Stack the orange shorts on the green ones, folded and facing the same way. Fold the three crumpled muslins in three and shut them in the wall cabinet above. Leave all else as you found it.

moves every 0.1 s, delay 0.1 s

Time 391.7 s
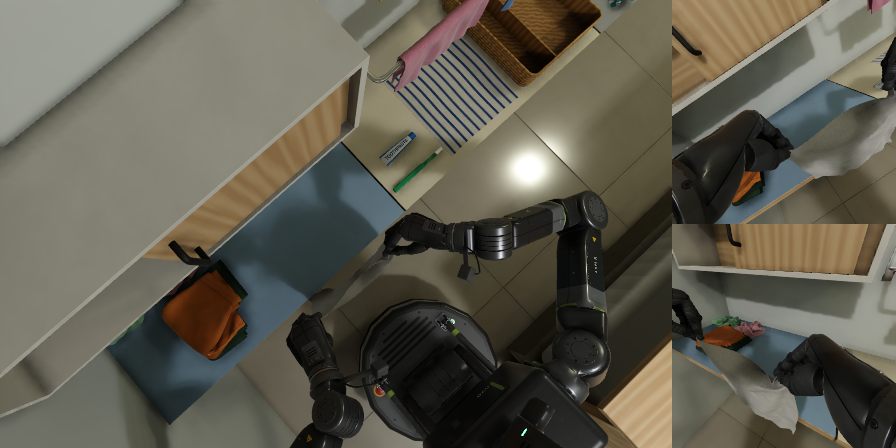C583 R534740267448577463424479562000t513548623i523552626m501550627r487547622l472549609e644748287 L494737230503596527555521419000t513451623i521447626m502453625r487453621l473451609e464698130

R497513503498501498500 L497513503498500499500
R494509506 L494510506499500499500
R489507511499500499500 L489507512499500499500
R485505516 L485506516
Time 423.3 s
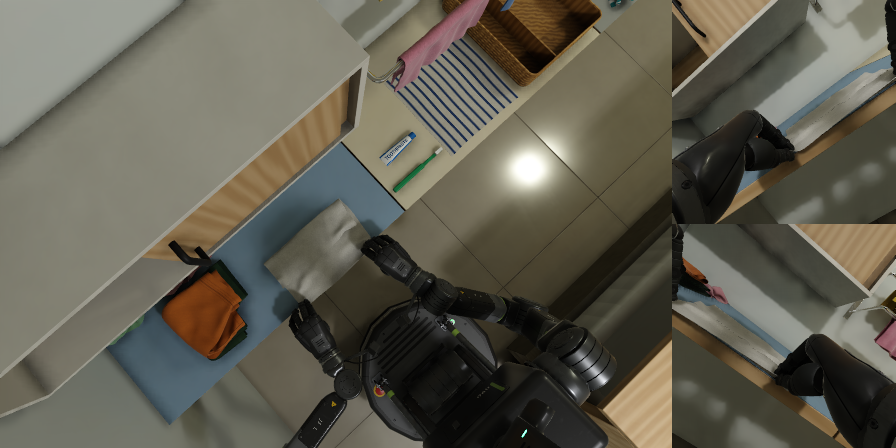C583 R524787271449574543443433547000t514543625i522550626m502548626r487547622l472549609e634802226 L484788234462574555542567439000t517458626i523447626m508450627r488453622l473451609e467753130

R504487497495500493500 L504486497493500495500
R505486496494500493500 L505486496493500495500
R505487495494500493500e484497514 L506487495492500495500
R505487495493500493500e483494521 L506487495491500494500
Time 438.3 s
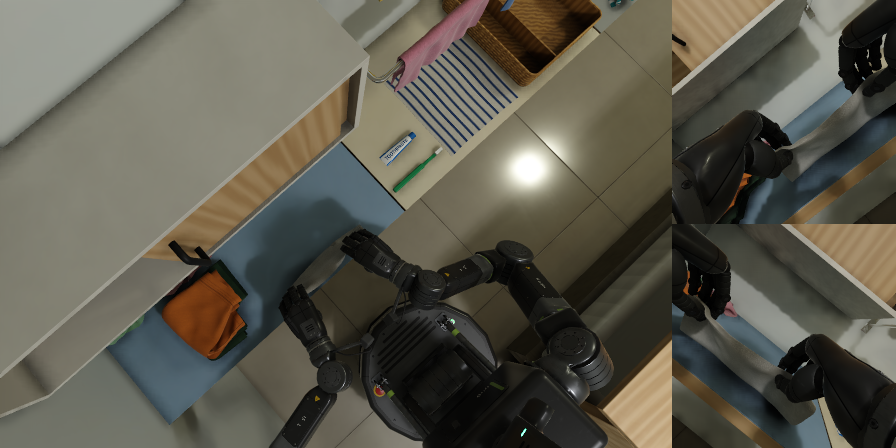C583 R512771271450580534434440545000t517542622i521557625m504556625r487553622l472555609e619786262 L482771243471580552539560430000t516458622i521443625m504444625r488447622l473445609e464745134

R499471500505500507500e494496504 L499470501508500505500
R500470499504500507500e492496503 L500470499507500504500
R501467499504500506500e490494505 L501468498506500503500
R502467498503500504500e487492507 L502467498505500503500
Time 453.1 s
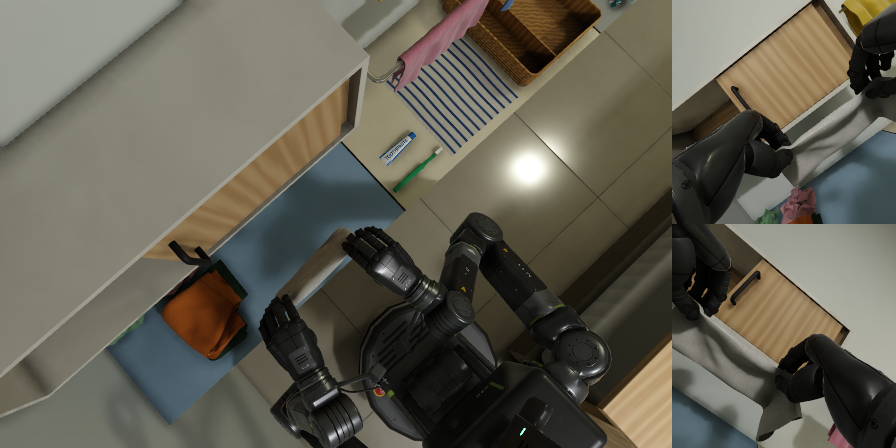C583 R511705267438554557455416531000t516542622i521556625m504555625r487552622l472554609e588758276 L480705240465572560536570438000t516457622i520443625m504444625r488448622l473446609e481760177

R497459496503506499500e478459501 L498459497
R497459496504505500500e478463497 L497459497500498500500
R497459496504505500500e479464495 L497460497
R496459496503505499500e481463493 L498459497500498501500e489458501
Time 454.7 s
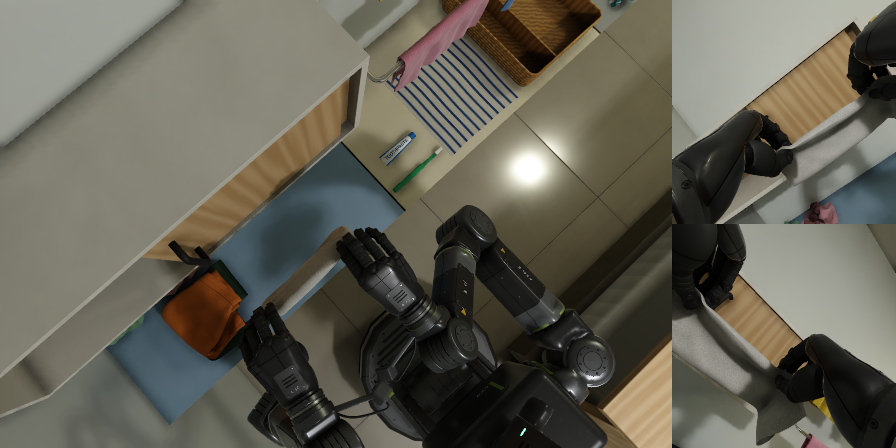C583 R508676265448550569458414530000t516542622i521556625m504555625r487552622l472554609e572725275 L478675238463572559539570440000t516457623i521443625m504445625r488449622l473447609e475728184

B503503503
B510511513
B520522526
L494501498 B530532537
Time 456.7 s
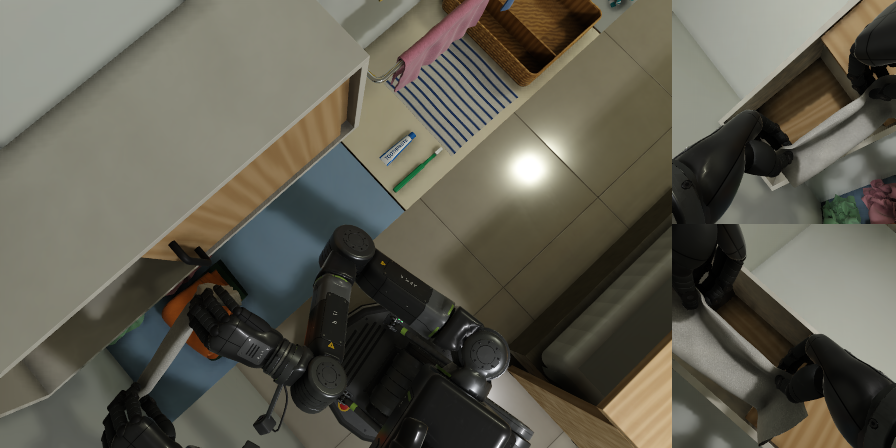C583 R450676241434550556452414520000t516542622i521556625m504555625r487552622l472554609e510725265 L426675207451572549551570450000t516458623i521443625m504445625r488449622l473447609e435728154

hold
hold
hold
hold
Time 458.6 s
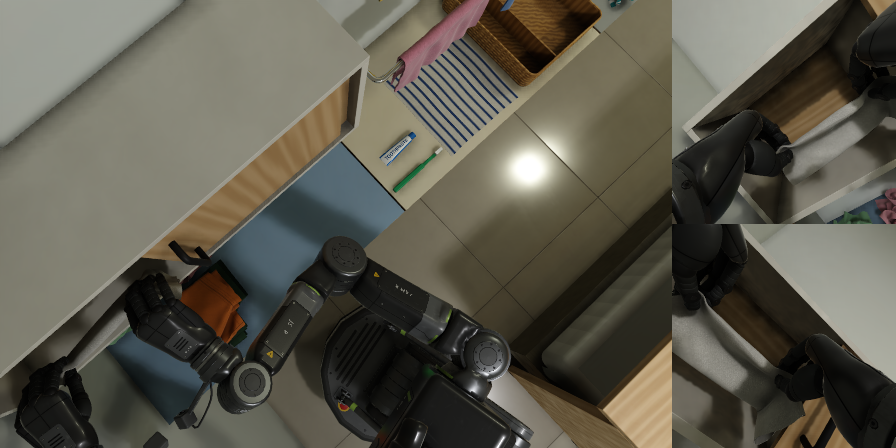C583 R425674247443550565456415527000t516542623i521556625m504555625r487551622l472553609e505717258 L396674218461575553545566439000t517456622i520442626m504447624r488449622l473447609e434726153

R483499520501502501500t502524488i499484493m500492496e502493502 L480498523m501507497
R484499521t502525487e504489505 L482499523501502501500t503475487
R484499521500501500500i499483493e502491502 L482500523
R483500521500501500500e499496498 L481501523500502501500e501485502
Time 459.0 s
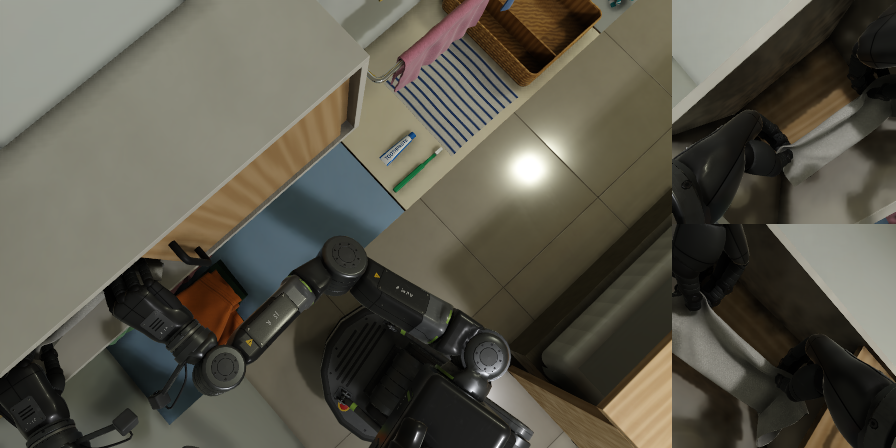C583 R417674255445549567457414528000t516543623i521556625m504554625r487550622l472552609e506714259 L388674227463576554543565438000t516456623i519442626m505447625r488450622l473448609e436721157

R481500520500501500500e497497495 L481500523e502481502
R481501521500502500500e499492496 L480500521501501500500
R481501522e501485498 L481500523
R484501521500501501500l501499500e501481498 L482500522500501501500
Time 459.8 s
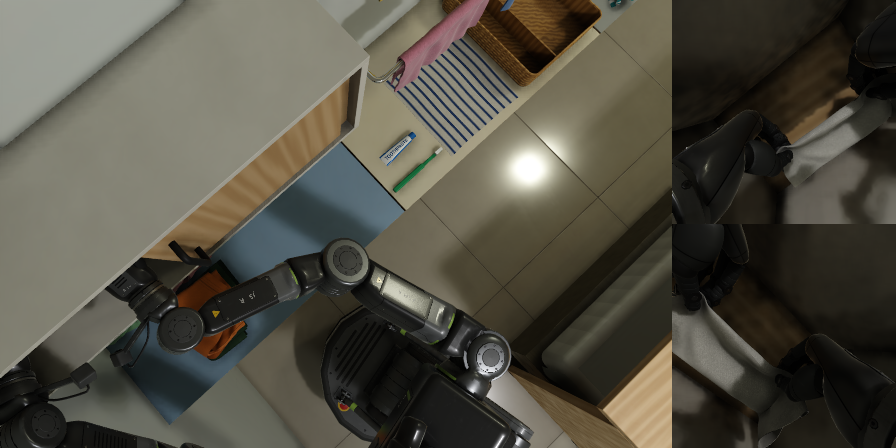C583 R403676271448550569458414530000t516543622i521556625m503554625r487550622l473551609e506706257 L373676244465576555540565436000t516456623i519442626m505447625r488450622l473448609e439708162

Rt500509497i499491497m501496499 Lt500490497i500510497m499503499
Rr500499500 Lr500501500l500501500
Rt500510496
hold
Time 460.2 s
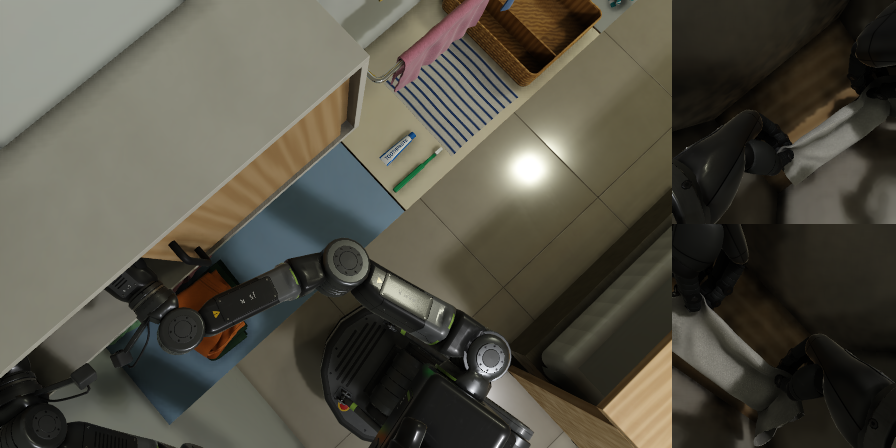C583 R403676271448550569458414530000t516542623i521556626m504554626r487550622l473551609e506706257 L372676244465575555540566436000t518456623i521442626m504448625r488450622l473448609e439708162

Li499511496m501503498r500501500l500501500
hold
Lt499489495
Lm500503499
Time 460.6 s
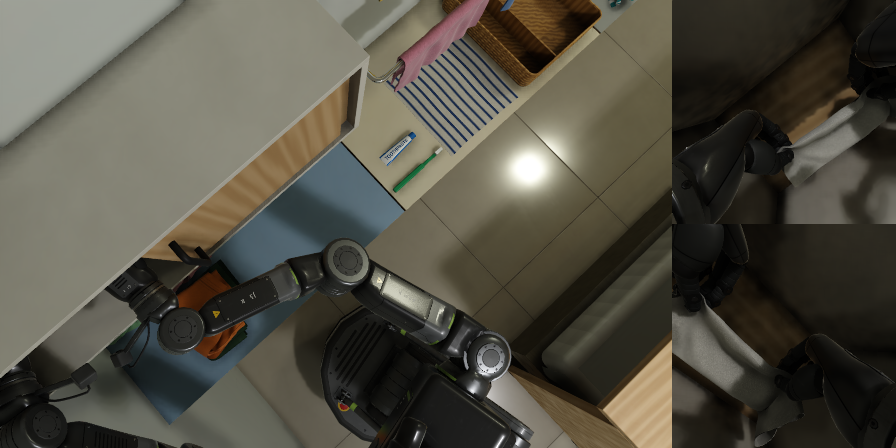C583 R403676271448550569458414530000t516542623i521556626m504554626r487549622l473551609e506706257 L373676244465575555540566436000t518456623i521442626m504448625r488451622l473449609e439708162

Lt499489496
hold
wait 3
R501505501 L501504501
R500510502 L501510502
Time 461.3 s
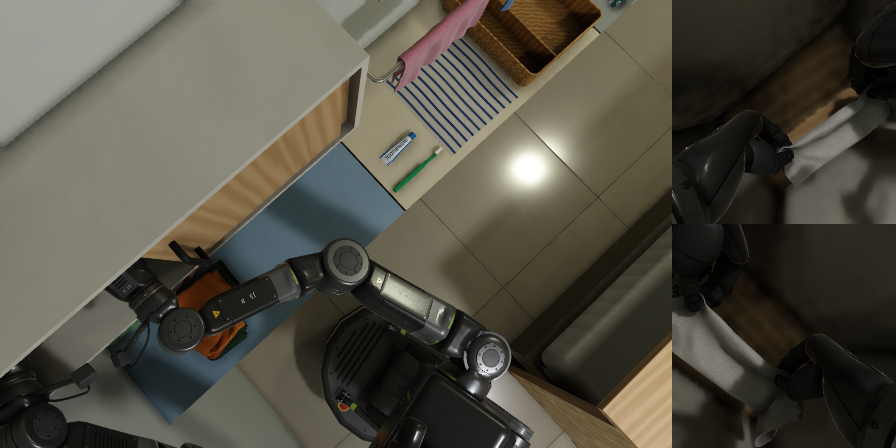C583 R403676271448550569458414530000t516542623i521556626m504554626r487549622l473551609e506706257 L373676244465575555540566436000t517457624i521442626m504448625r488452622l473450609e439708162

R500512502 L501513502
R501510501 L501511501
R501509499 L501508499
R501506497 L500506496
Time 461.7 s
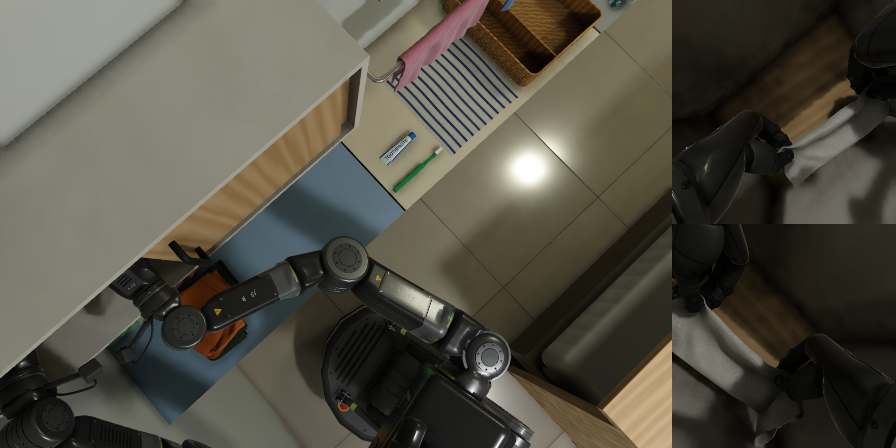C583 R402681271448550569458414530000t516542623i521556626m504554626r487549622l473551609e506710258 L372681245465575555540566436000t517457624i521442626m504448625r488452622l473450609e439713162

R499505492e498499496 L499505492
R497506489e497496494 L498505489
R497505489e497496494 L498505489
R498506490e496497494 L498507490
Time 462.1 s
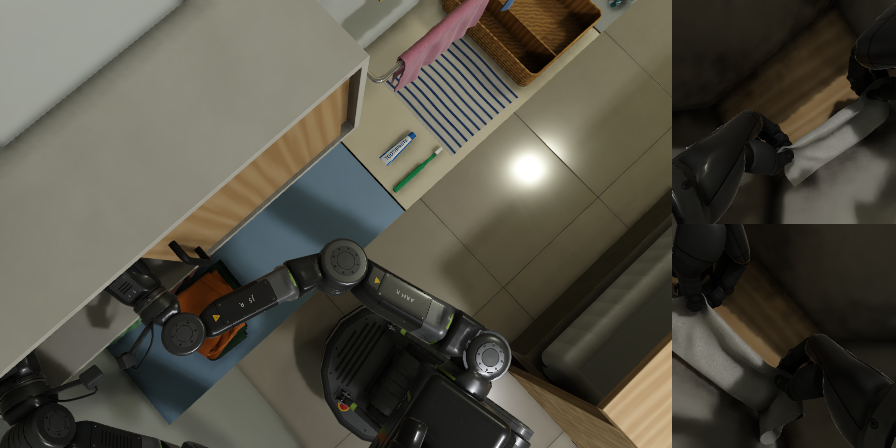C583 R401684268448550569458414530000t516542623i521556626m504554626r487549622l473551609e506710257 L371684241465575555540566436000t517457624i521442626m504448625r488452622l473450609e437716160

R499506491e497498495 L499506491
R500506491e498498496 L500506491
R502507491e499498498 L501507491
R502506491e498498497 L502506491
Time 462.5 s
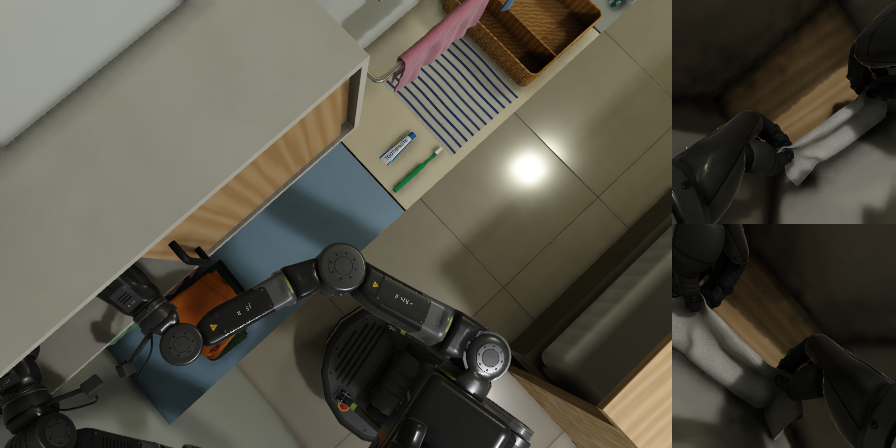C583 R400687264448550569458414530000t516542623i521556626m504554626r487549622l473551609e505709256 L370687237465575555540566436000t517457624i521442626m504448625r488452622l473450609e436721157

R502503495
L502500498
R502499501
hold
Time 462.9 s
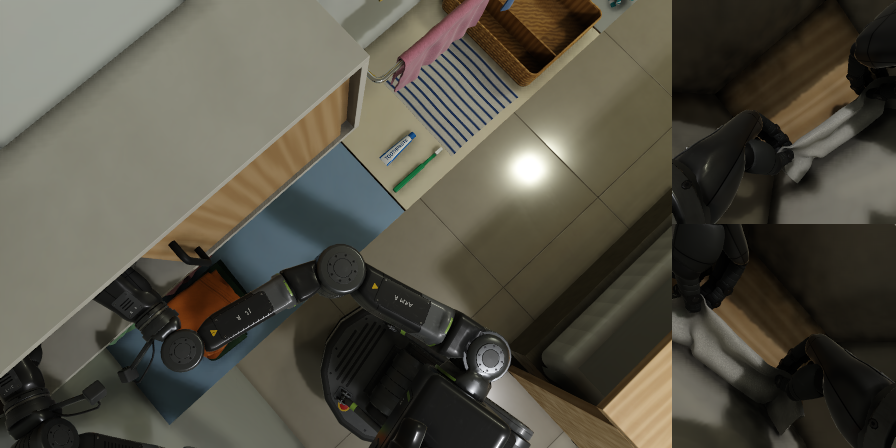C583 R400689262448550569458414530000t516542623i521556626m504554626r487549622l473551609e505708255 L370689235465575555540566436000t517457624i521442626m504448625r488452622l473450609e435723155

hold
hold
R505500496 L504500497
R508502493e501498502 L507502493
R509504492e502495503 L509504491501500501500
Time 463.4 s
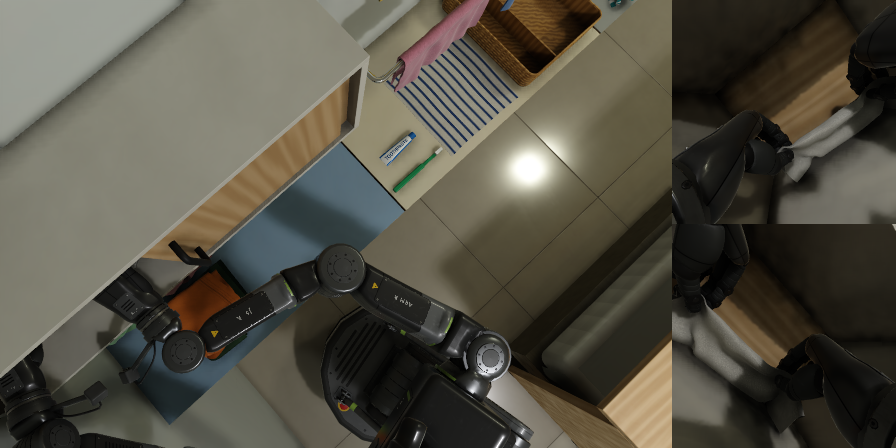C583 R401690261448550569458414530000t516542623i521556626m504554626r487549622l473551609e505709255 L370689234465575555540566436000t517457624i521442626m504448625r488452622l473450609e435724155

R509504493e502496503 L509504492
R508505493e501499502 L508505493
R508505494 L508505493501500500500
R508505494499499500500 L508505494
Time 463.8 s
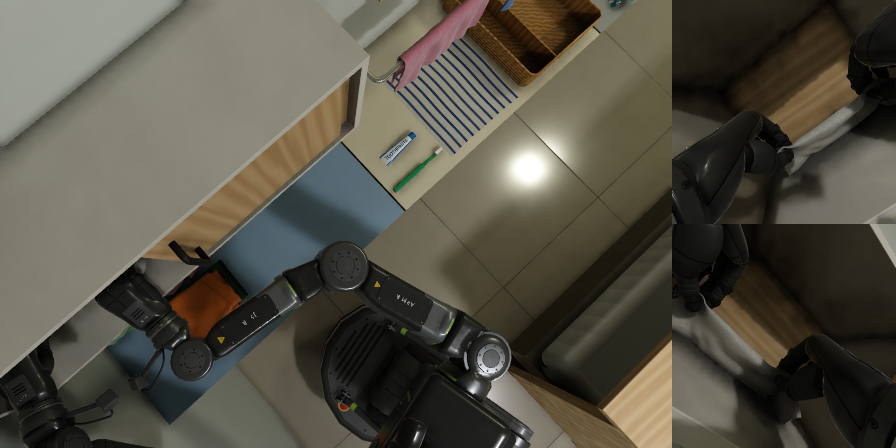C583 R403692258448550569458414530000t516542623i521556626m504554626r487549622l473551609e506707257 L373692231464574556540567437000t517457624i521442626m504448625r488452622l473450609e434730152

R508506495498497500500 L508506494501500501500
R508507495497496499500 L507507495501500501500
R508507496497497499500 L507508495501500501500
R507508496498497500500 L507508496
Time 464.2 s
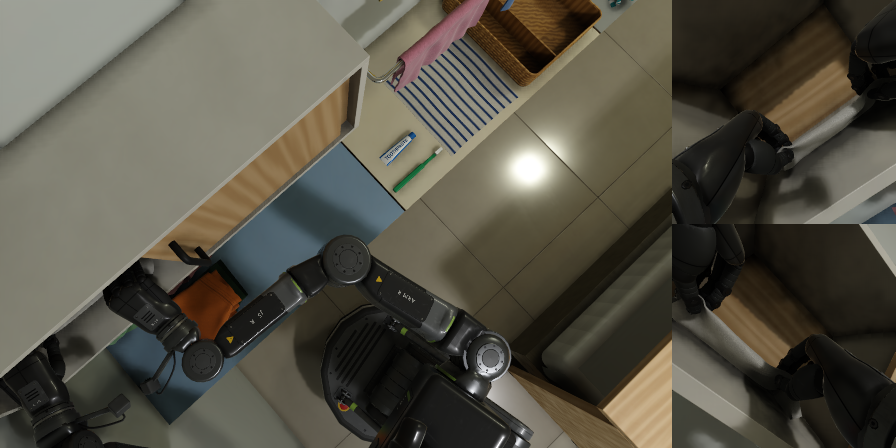C583 R406695255445552565456415531000t516542623i521556626m504554626r487549622l473551609e508709260 L376695228463573558539568438000t517457624i521442626m504448625r488452622l473450609e434736150

R506508497498497500500 L507508496501500501500
R505505499 L505505498
hold
hold
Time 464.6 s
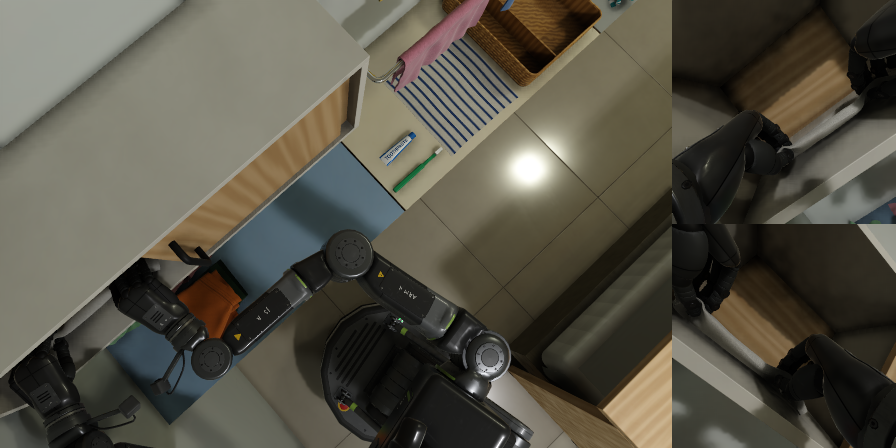C583 R408698254443553563455416531000t516542623i521556626m504554626r487549622l473551609e509711263 L377698227462572558538570439000t517457624i521442626m504448625r488452622l473450609e435741147

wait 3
R501499500 L501499501
hold
hold
L502498501
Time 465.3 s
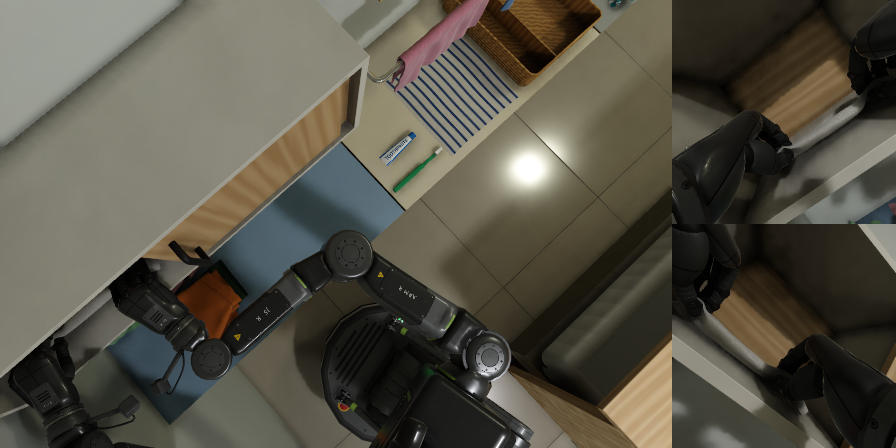C583 R407698254443553563455416531000t516542623i521556626m504554626r487549622l473551609e509711262 L377698227462572558538569439000t517457624i521442626m504448625r488452622l473450609e435741148

hold
R501499501500499500500
R500501503499497501500 L500501502502501501500
R500502505498495502500 L499503503503502501500
R499502505498495501500 L499503505502501501500
R499500506499497501500 L498501505501501501500
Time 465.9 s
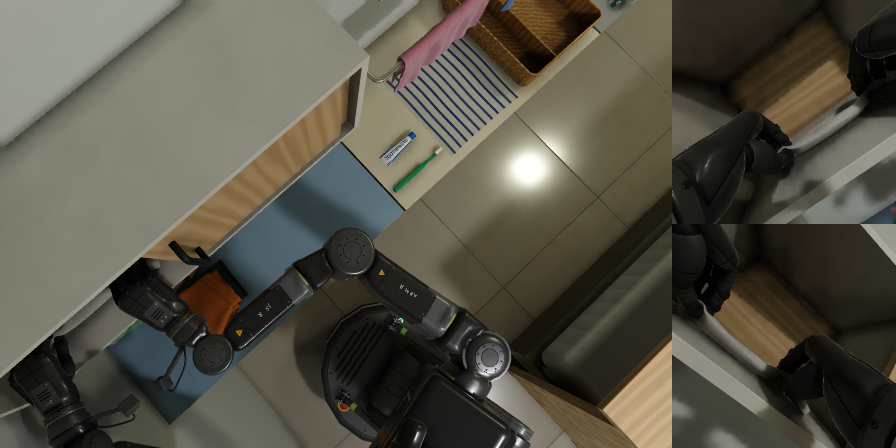C583 R407699255440554560455416530000t516542623i521556626m504554626r487549622l473551609e510713264 L377699228463570560537571440000t517456624i521442626m504448625r488452622l473450609e435742148

R499499505499498501500 L498500505
R498499505 L498499505
R497499506 L498499506
R497499506 L497498506
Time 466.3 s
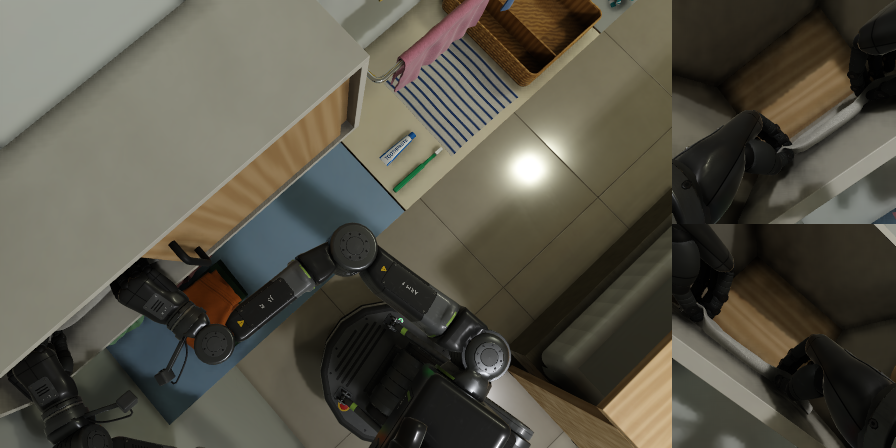C583 R405700257438554557455416530000t516542623i521556626m504554626r487549622l473551609e511714266 L375700230463570561536572440000t517456624i521442626m504448625r488452622l473450609e436742149

R499499504
hold
hold
hold
L501499500
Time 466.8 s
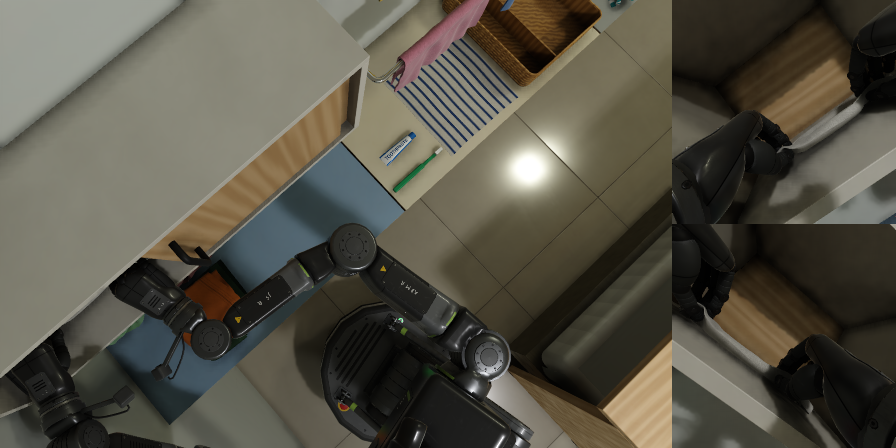C583 R404700258438554557455416530000t516542623i521556626m504554626r487549622l473551609e511714266 L374700232463570561536572440000t517456624i521442626m504448625r488452622l473450609e436741150

Rm500496498
R501497500t500506498i500494498m500498499r500503500l499502500 L502497501t499495497i499508497m500501499r500497500l499497500
R501495500t499497500i500499499m500502499r500507500l499507500 L502496501t498503500i500503499m500497500r500493500l499493500
R502494500t499492501i500503499m500505499r500510500l500509500 L502495501t498509501i500498499m500493500r500492499l499490500
R502495500m500504500 L502496500t498507501i500499499r500493500l500494500
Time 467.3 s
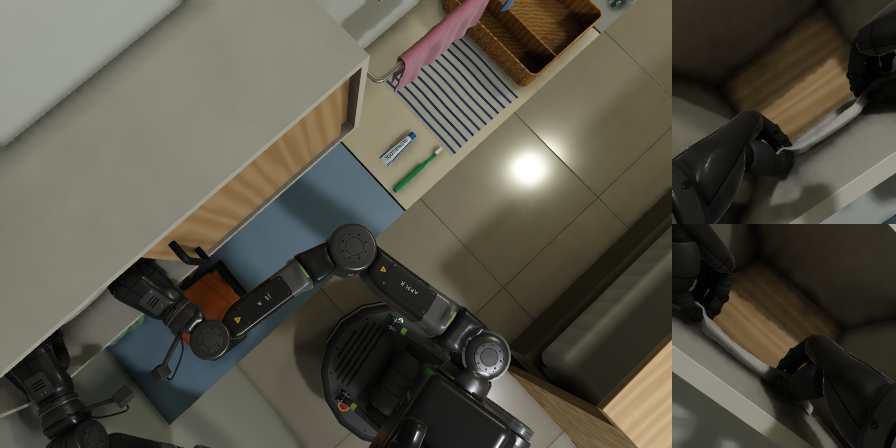C583 R404699258438554557455416530001t516540623i521556625m504555625r487554622l472556609e511714265 L374699232463570561536572441000t516459623i521444626m504446625r488447622l472445609e435740150

R502496500t499491501i500506500m500506500r500507500l500507500e501496500 L502496500t499509501i500494500m500493501r500492500l500493500
R502496499t499495501m500504501l500505500 L502496500t499504500i500497500m500497500r500495500
R503496499t500495500i500505500m500506500r500506500l500506500 L502496501t500506500i500494500m500495500r500493500l500493500
R503497499m500504500r500504500 L503496500t500502500i500497500m500497500r500497500l500497500
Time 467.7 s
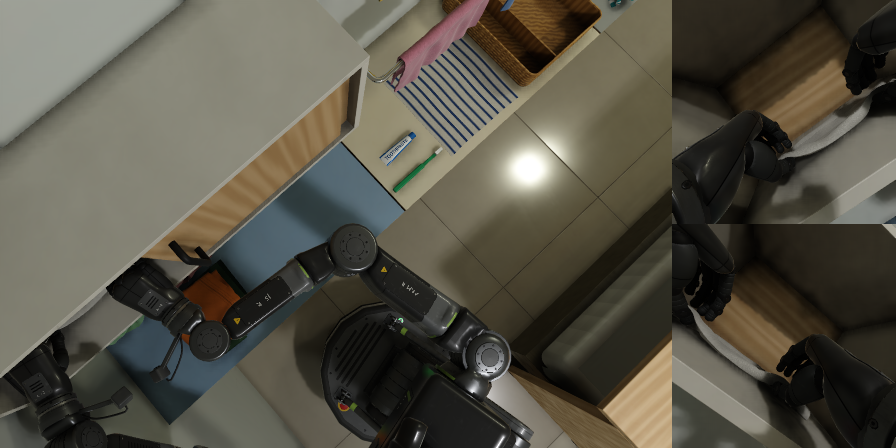C583 R404698258438554557455416530016t515531625i521562625m504562625r487562622l472564609e511712265 L374698232463570561536572441014t515468624i521439625m504439625r488439621l472436609e435740150

R504496498t500497500i500504501m500504500r500504500l500504500 L504496498t500504500i500496500m500496500r500496500l500496500
R507496496t500497500r500503500l500503500 L506497496t500503500i500497500m500497500r500497500l500497500
R511497492i500502500m500502500 L509497492t500503500i500497500m500497500r500497500l500497500
R513498490t500497500i500502500m500502500r500502500l500502500 L512497489t500503500i500497500m500497500r500497500l500497500
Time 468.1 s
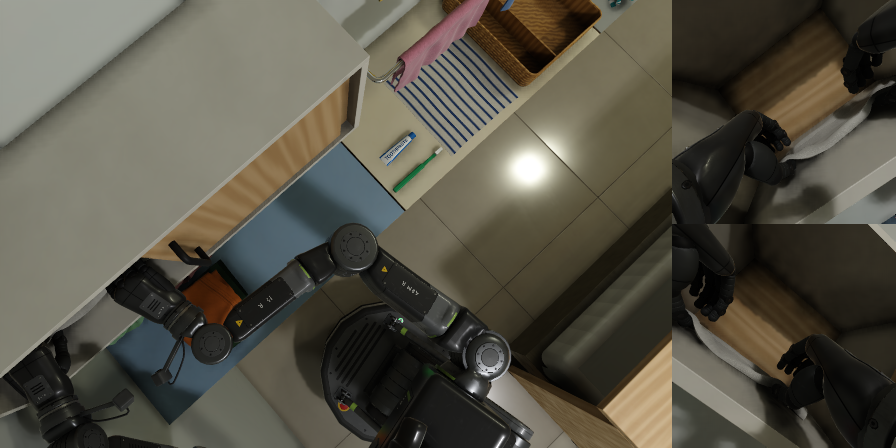C583 R406697256438554557455416530024t515527624i521566626m504566625r487567622l472569609e511712265 L375697231463570561536572440023t515472624i521434625m504434625r488433621l472431609e435740150

R515498488t500498500 L514498486
R515498489 L514498487
R510498494 L509498492
hold
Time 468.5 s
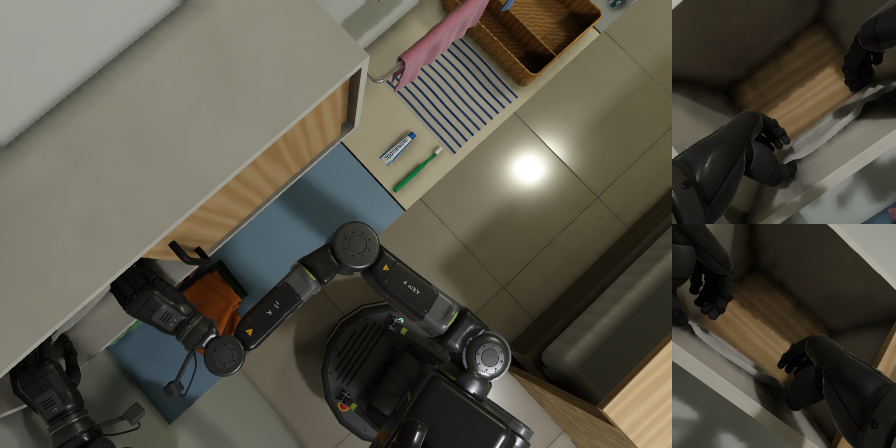C583 R411696252438554557455416530028t515525624i521568626m504568625r487569622l472570609e512712266 L380697225462569562536572441028t515474624i521432625m504432625r488431621l472429609e435743146

hold
hold
R505498496 L507498497
R509497492e502495501 L511497493
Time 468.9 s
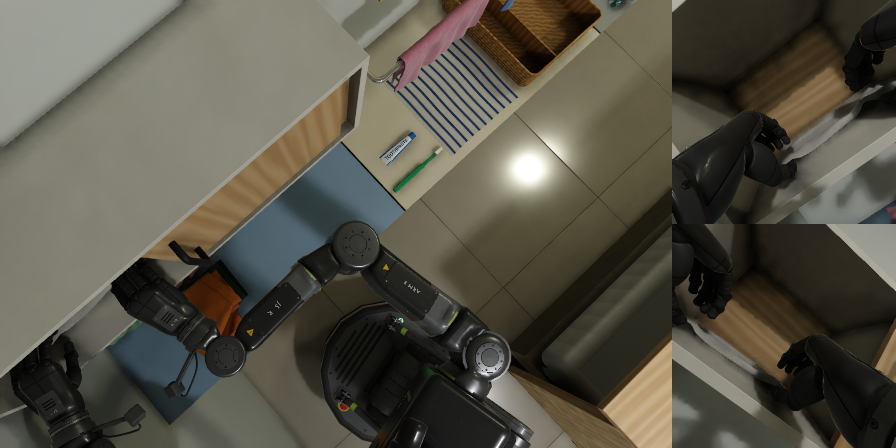C583 R411696252438554557455416530028t515525624i521568626m504568625r487569622l472570609e512712267 L380697225463570561536572441028t515474624i521432625m504432625r487431621l472429609e435743146

R512496490e501497501 L514497490
R514496490499499500500e501497501 L515497491
R516498489498497499500 L515497492499499499500
R518496489497495498500 L516493492498498499500
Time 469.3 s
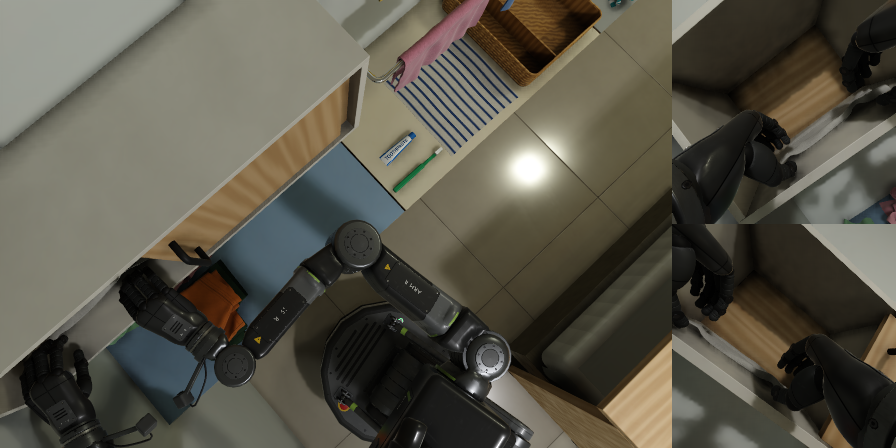C583 R416695247437555555454416530028t515525624i521568626m504568625r487569622l472570609e512711267 L386696221463570561536572441028t515474624i521432625m504432625r487431621l472429609e435746144

R522498490497494496500 L519493492497498498500
R525497490496494496500 L521491492497499498500
R528497489496493496500 L523489492497499498500
R531498488496493496500e512498512 L523488493496498498500
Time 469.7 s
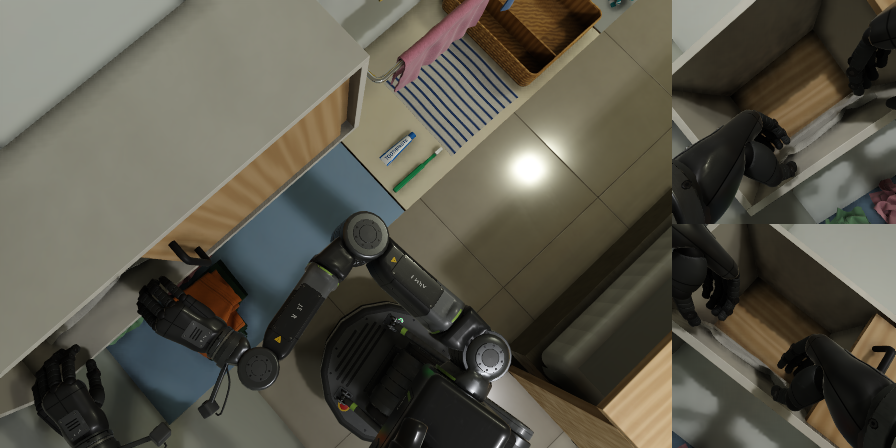C583 R425695242435560547448420530028t515525624i521568626m504568625r487569622l472570609e516711271 L393693217463573558540569439028t515474624i521432625m504432625r487431621l472429609e434744142

R535498488496493496500e512497511 L525486493496498498500
R534497488496494496500e511498510 L525486494497499498500
R522498493 L517491496498499499500
R508499497499499498500
